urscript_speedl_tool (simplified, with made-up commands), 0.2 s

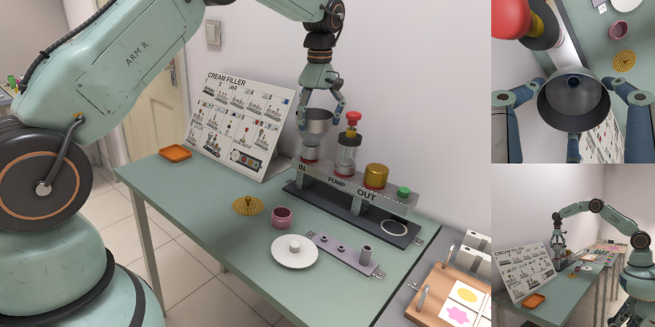R 182 294 793, 1 100 0, -98 1 19, 95, tips 0 -56 147, 49 28 147, -47 27 147. Base. Camera 519, 0 48 88, 100 0 0

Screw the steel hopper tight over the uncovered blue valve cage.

speedl(in_tool([0.003, -0.005, 0.001, -0.02, -0.01, 2.08]), a=5)
rq_move(111)
set_thumb([0.000, 0.000, 0.000])
set_index([0.000, 0.000, 0.000])
set_middle([0.000, 0.000, 0.000])
set_base([0.000, 0.000, 0.00])
